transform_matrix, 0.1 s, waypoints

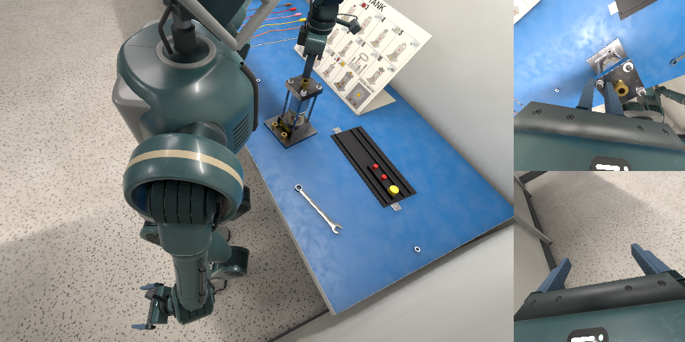R -183 -311 478, -82 -1 -57, -1 100 0, 110. L 305 227 1094, 0 -1 -100, -22 -98 1, 19. Base. Camera 134 -428 1568, 6 55 -84, 100 2 9
right matrix: -0.574 -0.011 -0.819 -0.183 -0.005 1.000 -0.010 -0.311 0.819 -0.001 -0.574 0.478; gripper: 0.110
left matrix: 0.975 -0.221 0.005 0.305 -0.221 -0.975 -0.008 0.227 0.006 0.007 -1.000 1.094; gripper: 0.019
base: 0.000 0.000 0.000

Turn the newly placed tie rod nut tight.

right matrix: -0.571 -0.011 -0.821 -0.183 -0.006 1.000 -0.010 -0.311 0.821 -0.001 -0.571 0.478
left matrix: 0.999 0.050 0.002 0.305 0.050 -0.999 -0.010 0.227 0.002 0.011 -1.000 1.094; gripper: 0.018
